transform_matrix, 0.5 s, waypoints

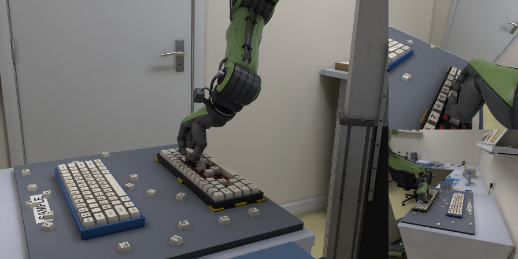R 136 -467 42, 14 -20 -97, -77 -64 2, 4, tips 18 32 107, 18 59 108, 6 43 69, -10 41 61. Base. Camera 985 -233 364, -93 -24 -28, -25 97 1
matrix: 0.628 -0.765 0.143 0.136 -0.737 -0.644 -0.205 -0.467 0.249 0.023 -0.968 0.042; gripper: 0.004; thumb: 0.018 0.032 0.107; index: 0.018 0.059 0.108; middle: 0.006 0.043 0.069; ring: -0.010 0.041 0.061
base: 0.000 0.000 0.000

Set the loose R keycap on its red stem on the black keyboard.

matrix: 0.622 -0.770 0.139 0.135 -0.745 -0.637 -0.198 -0.467 0.242 0.020 -0.970 0.036; gripper: 0.001; thumb: 0.018 0.034 0.106; index: 0.019 0.056 0.107
